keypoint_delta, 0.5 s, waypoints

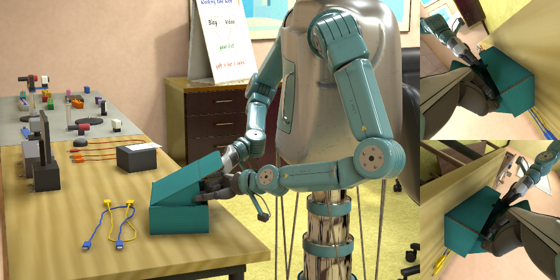R -51 536 1860, -96 27 -5, 4 -2 -100, 1, tips 14 33 123, 17 54 122, 7 45 63. L -40 537 1668, -96 28 -4, 5 2 -100, 0, tips 16 -32 124, 17 -50 123, 6 -45 63. Base. Camera 1416, 0 23 97, 100 2 0

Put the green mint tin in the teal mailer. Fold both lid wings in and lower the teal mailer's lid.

R531492501501499505501499496t501499499i500503500m500499501 L532491502500500489498499510t499504500i497486502m500501509 B500500500
